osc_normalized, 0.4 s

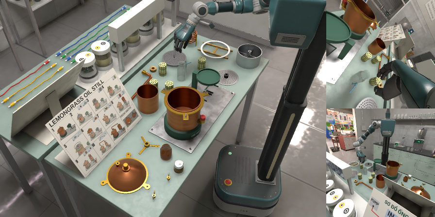R 484 -220 184, 16 -7 -98, 53 85 3, 25, tips 15 27 124, 24 67 125, 6 67 126, -10 40 66, -22 40 59. Base. Camera 296 1224 1250, 14 -67 -73, -98 -19 -1

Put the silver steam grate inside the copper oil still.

[0.261, -0.529, -0.075, 0.089, 0.171, -0.103, 0.47, 0.000, 0.000, 0.000, 0.000, 0.000, 0.000, 0.000, 0.000, 0.000, 0.000, 0.000, 0.000, 0.000, 0.000, 0.000, 0.000, 0.000, 0.000]
